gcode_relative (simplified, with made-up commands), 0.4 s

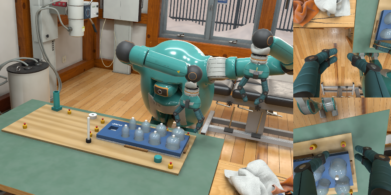R 367 181 68, -1 0 -100, 7 100 0, 65, tips 0 -42 145, 12 40 146, -12 40 147. L 372 418 243, 1 0 -100, 0 -100 0, 24, tips 0 21 146, 12 -20 147, -12 -20 147. Base. Camera 1638 483 690, -87 -34 -36, -39 92 6

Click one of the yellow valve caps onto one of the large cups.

T1 G91 G1 X-7.7 Y2.8 Z-13.2 A0.0 B-0.1 C3.7 S65.0
T2 G91 G1 X0.0 Y0.0 Z0.0 A0.0 B0.0 C0.0 S24.9
